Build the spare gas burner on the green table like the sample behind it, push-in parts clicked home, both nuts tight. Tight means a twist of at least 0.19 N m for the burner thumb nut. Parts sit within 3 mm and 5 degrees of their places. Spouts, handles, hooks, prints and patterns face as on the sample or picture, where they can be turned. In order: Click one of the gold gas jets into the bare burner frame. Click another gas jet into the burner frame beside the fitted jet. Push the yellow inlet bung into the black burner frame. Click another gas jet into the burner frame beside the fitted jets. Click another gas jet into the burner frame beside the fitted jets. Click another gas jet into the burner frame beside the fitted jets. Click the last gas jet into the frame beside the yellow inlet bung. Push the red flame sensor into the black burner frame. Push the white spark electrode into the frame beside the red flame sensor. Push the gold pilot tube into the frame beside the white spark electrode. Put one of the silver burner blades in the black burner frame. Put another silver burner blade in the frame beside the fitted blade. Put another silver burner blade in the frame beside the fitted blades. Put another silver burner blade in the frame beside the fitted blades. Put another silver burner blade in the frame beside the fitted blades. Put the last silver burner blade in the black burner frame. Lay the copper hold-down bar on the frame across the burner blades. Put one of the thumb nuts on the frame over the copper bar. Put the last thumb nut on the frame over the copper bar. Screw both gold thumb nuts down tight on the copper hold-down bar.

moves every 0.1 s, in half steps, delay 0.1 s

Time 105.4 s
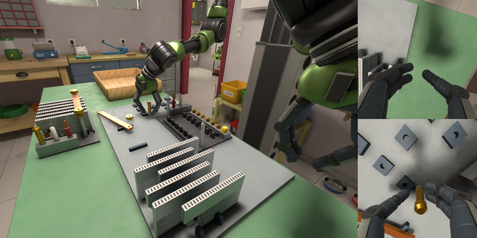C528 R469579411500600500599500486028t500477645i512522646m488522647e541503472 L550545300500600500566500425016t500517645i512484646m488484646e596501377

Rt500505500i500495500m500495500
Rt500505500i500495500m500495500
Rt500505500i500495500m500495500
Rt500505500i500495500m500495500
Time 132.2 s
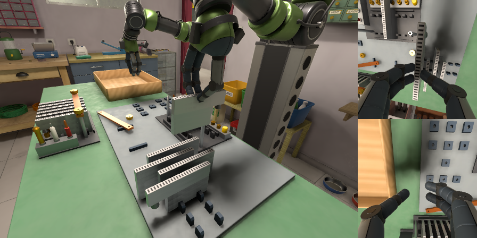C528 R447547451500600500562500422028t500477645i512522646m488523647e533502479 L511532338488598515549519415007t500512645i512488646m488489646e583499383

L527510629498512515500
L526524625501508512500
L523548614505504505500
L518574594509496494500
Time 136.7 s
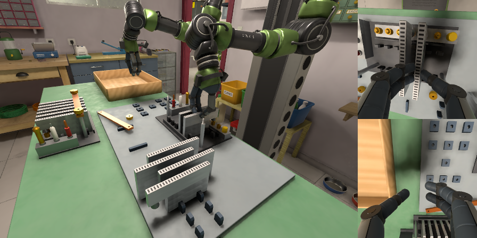C528 R447547451500600500562500422028t500477645i512522646m488523647e533502479 L518562374491598515552518416007t500512645i512489646m488489646e600505397

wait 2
Lt500489496i500509496m500510496
Lt500496498i500504498m500504498
Lt500501500i500499500m500499500
Lt500502500i500498500m500498500
Lt500503500i500497500m500497500
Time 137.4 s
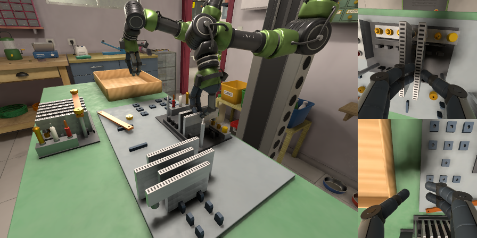C528 R447547451500600500562500422028t500477645i512522646m488523647e533502479 L518562374491598515552518416009t500514645i512487646m488488646e600505397

Lt500502500
hold
Lt500499500
L502496501t500501500i500499500m500498500
L502492501t500501500
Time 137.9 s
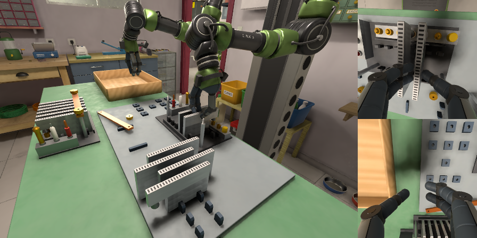C528 R447547451500600500562500422028t500477645i512522646m488523647e533502479 L518563374491598515552518416014t500516645i512485646m488485646e600505397

L502484500t500501500m500499500
L499466490
L498446476
L489442443500500502500
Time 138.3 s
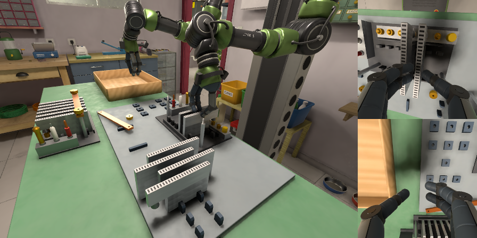C528 R447547451500600500562500422028t500477645i512522646m488523647e533502479 L518560374491598515552518416015t500517645i512484646m488484646e600505397

L483452409
L478470380
L476488368
L475498364502498500500
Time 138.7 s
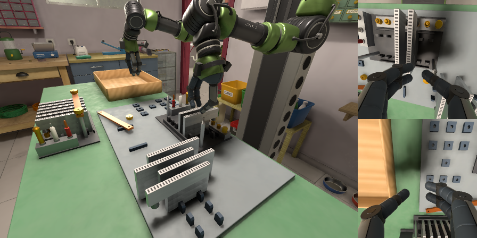C528 R447547451500600500562500422028t500477645i512522646m488523647e533502479 L515552362490598516552519416015t500517645i512484646m488484646e594504393

L475504364
L474506364500498502500
L474508366500500502500t500501500
L474510366
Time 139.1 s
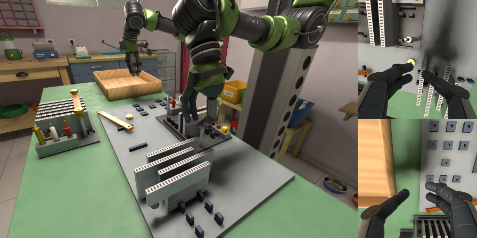C528 R447547451500600500562500422028t500477645i512522646m488523647e533502479 L510553338490598517552520417015t500517645i512484646m488484646e584499383

L475512368500500502500
L478520384
L484530405
L491526440
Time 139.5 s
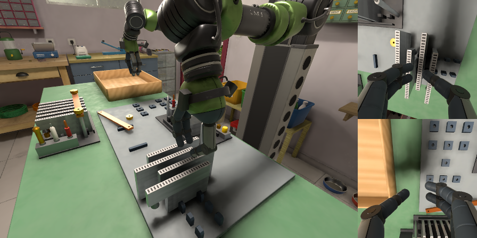C528 R447547451500600500562500422028t500477645i512522646m488523647e533502479 L505555316489598518552521417016t500518645i512484646m488484646e574490370

L497516472
hold
hold
hold
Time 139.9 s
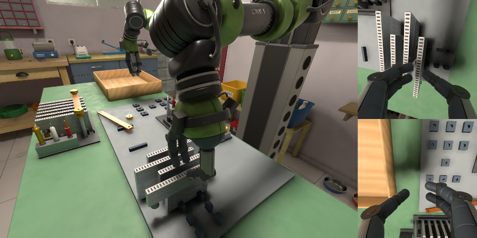C528 R447547451500600500562500422028t500477645i512522646m488523647e533502479 L504559308489598518552521417016t500518645i512484646m488484646e569485364

hold
L503508503
L503518503
L503524503
